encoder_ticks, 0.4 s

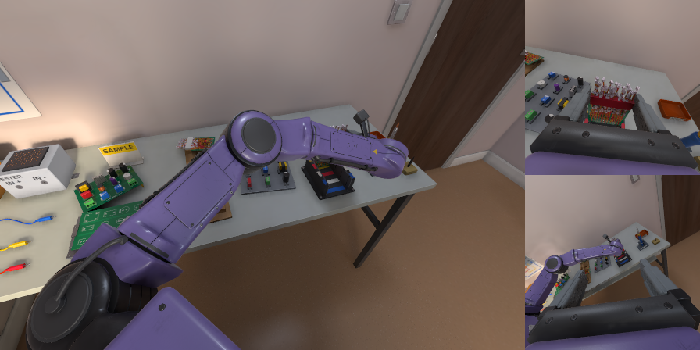R joints 152 96 78 135 -42 -68 -136, 385 -205 445, 65 68 -35, 61 -74 -30, 94. L joints 105 4 52 60 -91 -105 -34, 721 193 181, 58 73 -36, 78 -62 0, 73. Torso joints 693. Base. Head 35 46. Camera 116 46 610, 57 40 -72, 57 -82 0
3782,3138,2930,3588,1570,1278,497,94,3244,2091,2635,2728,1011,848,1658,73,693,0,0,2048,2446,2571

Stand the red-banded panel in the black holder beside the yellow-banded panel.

3782,3138,2930,3588,1570,1278,497,94,3237,2091,2627,2731,1001,859,1676,68,693,0,0,2048,2445,2571
